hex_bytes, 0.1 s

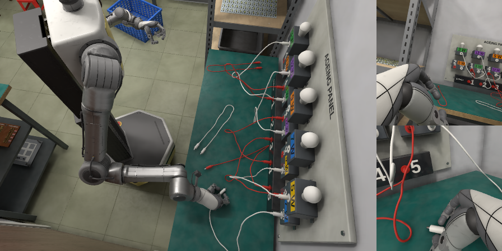R 128 1064 196, 50 74 45, 66 0 -75, 11, tips 17 32 122, 18 70 124, 7 47 80, -11 43 71. L -174 928 981, 48 52 -71, -86 43 -27, 11, tips 17 -32 122, 18 -70 124, 7 -47 80, -11 -44 71. Base. Camera 1868, -2 90 45, 100 2 0

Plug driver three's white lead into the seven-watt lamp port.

800800800800800800E54800800800800800800800800800800800800800800800800800800E47800800800800800800800800800800800800800800800
